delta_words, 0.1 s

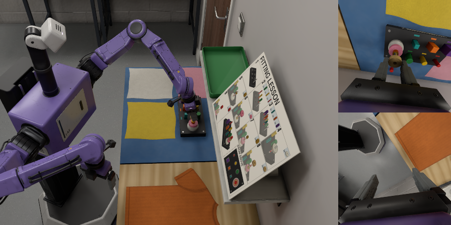R -235 1116 641, -1 100 0, 92 1 -38, 94. L 144 1248 1080, 28 96 1, -4 0 100, 35. Base. Camera 1367, 1 75 66, 100 -2 0

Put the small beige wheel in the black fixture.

R right 0 L right 1 down 4 away 1 close 10 B500500500
